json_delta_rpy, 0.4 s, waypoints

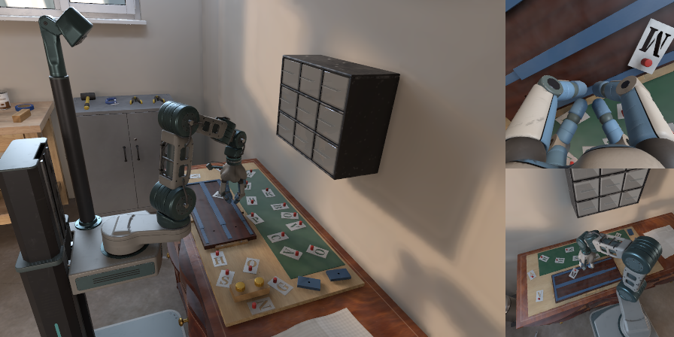R 483 115 81, 0 0 -100, 95 32 0, 18, tips 0 -19 158, 18 0 158, 0 18 157, -18 0 157. Base. Camera 91 -989 775, 36 83 -43, 93 -37 4

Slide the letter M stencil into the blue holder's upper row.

{"arm": {"position": {"x": -4.3, "y": 96.0, "z": -0.1}, "rotation": {"roll": 3.0, "pitch": -6.1, "yaw": -19.1}, "grip": 0.16, "thumb": {"thumb_x": 0.0, "thumb_y": -3.8, "thumb_z": -0.5}, "index": {"index_x": 4.6, "index_y": 0.0, "index_z": -0.5}, "middle": {"middle_x": 0.0, "middle_y": 4.1, "middle_z": 0.2}, "ring": {"ring_x": -4.6, "ring_y": 0.0, "ring_z": -0.4}}}
